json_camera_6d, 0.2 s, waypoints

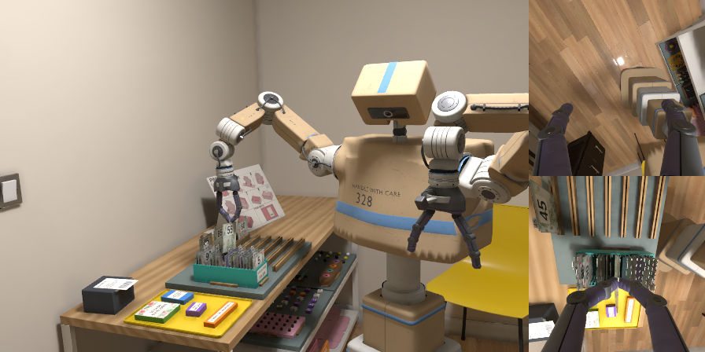R -115 146 1676, 11 98 15, 92 -4 -38, 0, tips 0 -4 145, 0 7 145. L 375 164 1042, 5 98 18, -64 -11 76, 126, tips 0 75 146, 0 -74 147. Base. Camera 659, -5 -98 -18
{"right": {"position": [-0.115, 0.146, 1.676], "rotation": [0.372, -0.177, 0.911, 0.922, -0.042, -0.384], "gripper": 0.000, "thumb": [0.000, -0.004, 0.145], "index": [0.000, 0.007, 0.145]}, "left": {"position": [0.375, 0.164, 1.042], "rotation": [-0.764, 0.151, -0.627, -0.643, -0.107, 0.758], "gripper": 0.126, "thumb": [0.000, 0.075, 0.146], "index": [0.000, -0.074, 0.147]}, "base": [0.000, 0.000, 0.000]}

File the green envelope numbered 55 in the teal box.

{"right": {"position": [-0.118, 0.172, 1.672], "rotation": [0.370, -0.162, 0.915, 0.924, -0.037, -0.381], "gripper": 0.000, "thumb": [0.000, 0.019, 0.131], "index": [0.000, -0.027, 0.123]}, "left": {"position": [0.375, 0.164, 1.042], "rotation": [-0.764, 0.153, -0.626, -0.643, -0.108, 0.758], "gripper": 0.126, "thumb": [0.000, 0.075, 0.146], "index": [0.000, -0.074, 0.147]}, "base": [0.000, 0.000, 0.000]}
